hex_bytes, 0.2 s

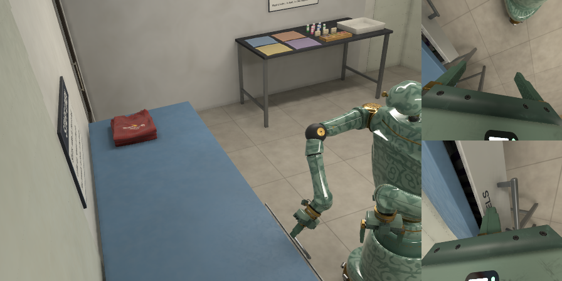R 252 1228 1183, -65 73 -22, 69 68 24, 0. L 514 1046 949, 1 100 0, 96 -1 -29, 108. Base. Camera 1986, -5 51 86, 100 9 0

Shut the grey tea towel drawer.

7FF7B384E82A7F07FFFFF80080080080080080005A800800800
